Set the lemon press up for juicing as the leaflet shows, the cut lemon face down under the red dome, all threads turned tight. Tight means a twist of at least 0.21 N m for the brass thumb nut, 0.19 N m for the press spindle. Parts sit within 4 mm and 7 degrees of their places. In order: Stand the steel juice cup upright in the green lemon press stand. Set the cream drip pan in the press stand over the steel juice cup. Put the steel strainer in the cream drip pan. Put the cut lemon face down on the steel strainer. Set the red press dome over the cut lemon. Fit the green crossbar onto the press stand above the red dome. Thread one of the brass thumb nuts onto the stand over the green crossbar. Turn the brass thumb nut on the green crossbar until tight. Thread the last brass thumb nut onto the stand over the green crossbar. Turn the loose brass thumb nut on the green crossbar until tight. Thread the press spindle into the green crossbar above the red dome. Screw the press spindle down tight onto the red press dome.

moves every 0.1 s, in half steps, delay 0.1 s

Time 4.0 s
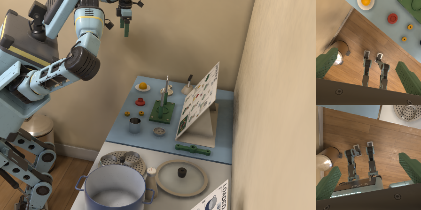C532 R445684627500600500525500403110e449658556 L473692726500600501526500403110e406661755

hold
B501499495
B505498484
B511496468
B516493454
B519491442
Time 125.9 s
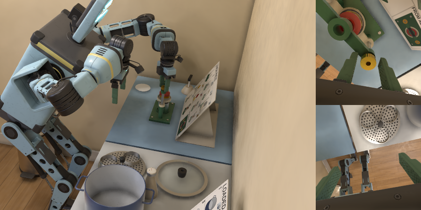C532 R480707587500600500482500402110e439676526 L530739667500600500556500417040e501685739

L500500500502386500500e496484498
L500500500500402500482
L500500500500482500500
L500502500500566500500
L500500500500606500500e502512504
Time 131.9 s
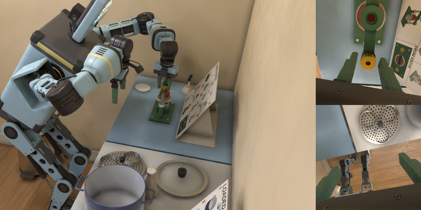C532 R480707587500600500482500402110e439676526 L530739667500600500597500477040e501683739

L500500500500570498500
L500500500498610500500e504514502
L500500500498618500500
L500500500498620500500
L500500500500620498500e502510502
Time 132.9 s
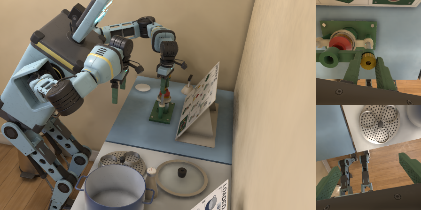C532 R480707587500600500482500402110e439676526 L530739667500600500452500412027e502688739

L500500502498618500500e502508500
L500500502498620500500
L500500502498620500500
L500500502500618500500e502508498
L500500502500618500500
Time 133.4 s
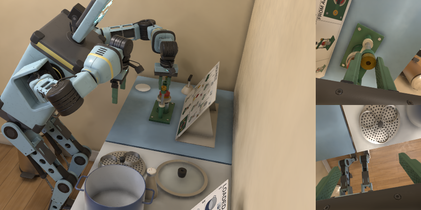C532 R480707587500600500482500402110e439676526 L530739667500600500400500504027e503692739

L500500502498620500500
L502500502498620500500e502508500
L502500502498618500500
L500500500500620498500e500506502
L498500500500620498500
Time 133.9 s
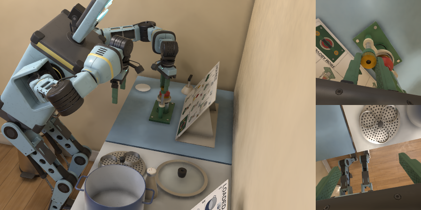C532 R480707587500600500482500402110e439676526 L530739667500600499459500591027e503694739

L496500500500622500500e500506502
L498502500500622500500
L500502500498616500500
L500502500498598500500e500504502
L500500502498574500500
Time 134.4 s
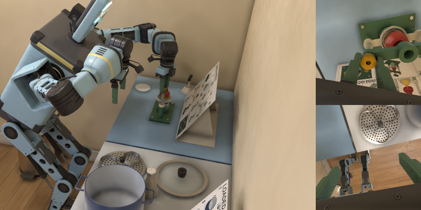C532 R480707587500600500482500402110e439676526 L530739667500600500562500579027e504696739

L500500502500542500500
hold
L502500500500504500500
hold
hold
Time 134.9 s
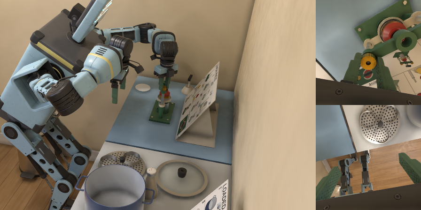C532 R480707587500600500482500402110e439676526 L530739667500600500579500561027e504696739

L502500500500500500511
L502500500500492500500
L500500500500452500500
L498500500500410500500e498492504
L500500500500390500500
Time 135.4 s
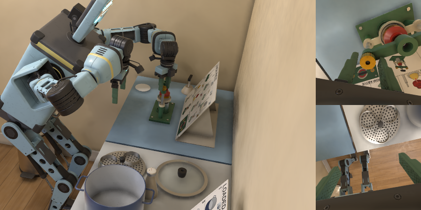C532 R480707587500600500482500402110e439676526 L530739667500600500562500578038e504697739

L500500500500392500500
L500502500500432502500
L500500500500476502500
hold
hold
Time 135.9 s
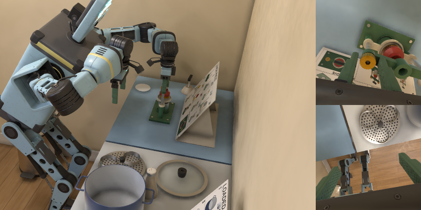C532 R480707587500600500482500402110e439676526 L530739667500600500505500600038e504696739

L500500500500502498478
L500500500500506498500
L500500500500534500500e500494498
L500500500500564500500
L500500500500580500500
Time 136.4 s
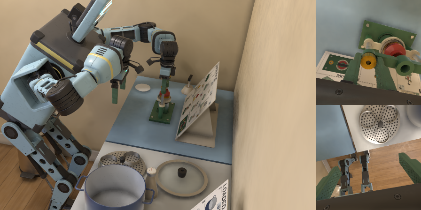C532 R480707586500600500482500402110e439676526 L530739667500600500521500598027e504695739

L500500502500578500500
L500500502500550500500
hold
hold
hold
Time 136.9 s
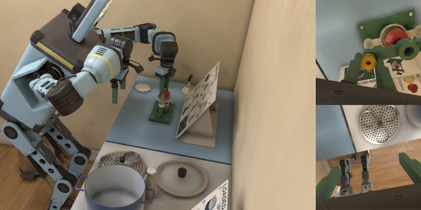C532 R480707587500600500482500402110e439676526 L530739667500600500561500579027e504697739

L500500502500502500515
hold
L500500500
hold
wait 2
L502476502
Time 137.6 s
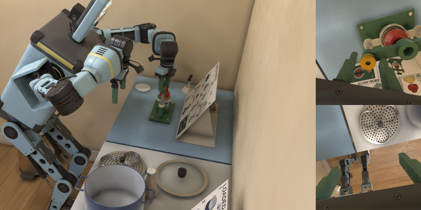C532 R480707587500600500482500402110e439676526 L530739667500600500562500579042e504697739

L504452506500494500500e496470502
L517446530500474500500
L533456559500450500500
L539472571500426500500
L541488573500410500500e485490540
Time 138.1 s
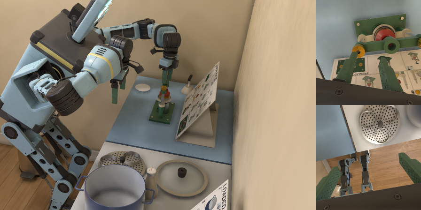C532 R480707586500600500482500402110e439676526 L533729674500600500545500589042e502691742

L541498573502404500500e483496542
L541502573502404500500e485496536
L539508571500402500500
L539512571500402500500
L539516571502404502500
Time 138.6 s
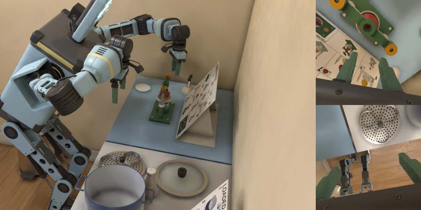C532 R480706587500600500482500402110e439676526 L544728694500600500459501591042e498690753

L541516571502404500540e490502522
L541518569500402500500e490504522
L539518569500402500500e490508520
L537522569502404500500e494508514
L539526569502404500500e494508512
